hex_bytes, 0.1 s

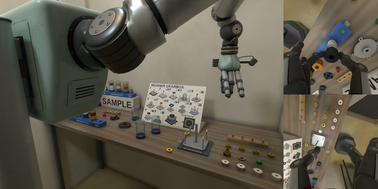R 338 150 653, 0 100 -1, -21 -1 -98, 56, tips 0 -38 145, 23 101 131, 0 35 147, -23 102 129. L -508 333 1211, 0 100 -4, -5 4 100, 31, tips 0 28 145, 23 -78 145, 0 -21 146, -23 -78 145. Base. Camera 1291, -1 22 97, 100 3 0

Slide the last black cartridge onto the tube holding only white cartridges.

8008008008008008008E8800800800800800800800800800800800800801809859800800800DE8800800800800800800800800800800800800800800800
